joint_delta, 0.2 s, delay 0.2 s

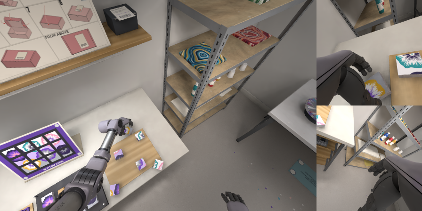R joints -50 14 133 0 -47 0, 213 -319 182, 0 -16 -99, 98 18 -3, 96, tips 15 -12 123, 26 105 124, 5 106 125, -16 106 122, -40 102 103. L joints 21 9 53 32 -47 -31, 546 312 41, -9 -9 -99, -96 27 6, 65, tips 14 -7 124, 24 -86 126, 5 -86 126, -11 -40 66, -27 -38 59. Torso joints 787. Base. Camera 228 14 956, 52 11 -85, 21 -98 0

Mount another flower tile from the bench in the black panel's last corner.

Rt500500500r500500500 L521496434518540466488t501494500i499507500m500506500r500500500l500500500 B500500500
